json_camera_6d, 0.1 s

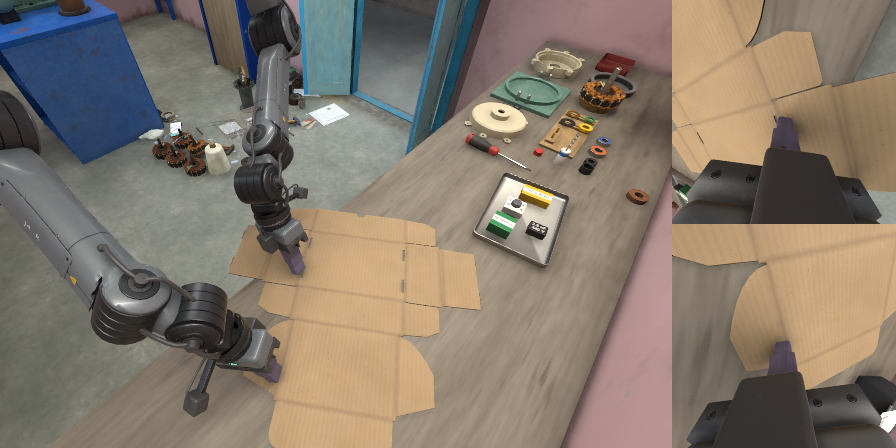R -110 256 583, 34 65 68, 92 -9 -38, 0. L -83 91 721, 26 78 56, -71 -24 66, 0. Base. Camera 1409, 2 -64 -77
{"right": {"position": [-0.110, 0.256, 0.583], "rotation": [0.192, -0.755, 0.627, 0.920, -0.085, -0.384], "gripper": 0.000}, "left": {"position": [-0.083, 0.091, 0.721], "rotation": [-0.652, 0.576, -0.494, -0.711, -0.238, 0.661], "gripper": 0.000}, "base": [0.000, 0.000, 0.000]}

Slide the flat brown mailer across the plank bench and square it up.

{"right": {"position": [-0.114, 0.258, 0.586], "rotation": [0.201, -0.749, 0.631, 0.921, -0.075, -0.382], "gripper": 0.000}, "left": {"position": [-0.087, 0.090, 0.724], "rotation": [-0.657, 0.569, -0.495, -0.712, -0.252, 0.655], "gripper": 0.000}, "base": [0.000, 0.000, 0.000]}
